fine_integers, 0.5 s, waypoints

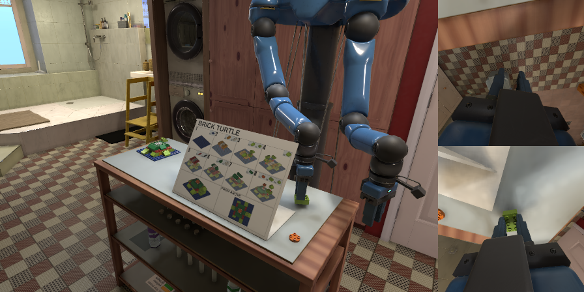R 456 214 56, 1 1 -100, -84 -54 -1, 25. L 460 442 65, 0 -1 -100, -95 31 -1, 29. Base. Camera 1262 534 554, -70 -61 -36, -66 76 0
45570,21413,5571,-27451,15071,-11,2466,46018,44193,6496,18416,-25447,131,2944,0,0,0

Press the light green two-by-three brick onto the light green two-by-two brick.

45796,12046,8733,-29344,11105,-4,1340,45990,44168,6527,18419,-25452,129,2944,13,-13,-1
